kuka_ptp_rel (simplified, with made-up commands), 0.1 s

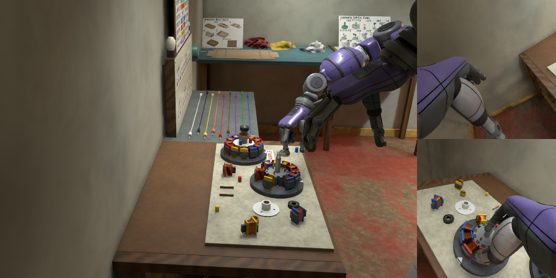R joints 46 86 -67 102 120 -29 -33, 365 -341 130, -10 27 -96, 90 43 3, 25, tips 15 19 125, 15 75 125, 7 44 74, -10 40 66. L joints 88 64 -50 124 71 -96 51, 420 242 415, 0 0 -100, -100 0 0, 96, tips 15 12 123, 21 -106 124, 4 -106 125, -13 -107 122. Torso joints 530. Base. Camera 645 870 684, 0 -92 -39, -100 0 1

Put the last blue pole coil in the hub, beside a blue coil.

R: PTP_REL {A1 0.46, A2 1.33, A3 0.58, A4 6.39, A5 -13.95, A6 0.20, A7 13.23}
R: GRIP(25.1)
L: PTP_REL {A1 0.03, A2 -0.08, A3 -0.02, A4 -0.03, A5 -0.03, A6 -0.05, A7 0.02}
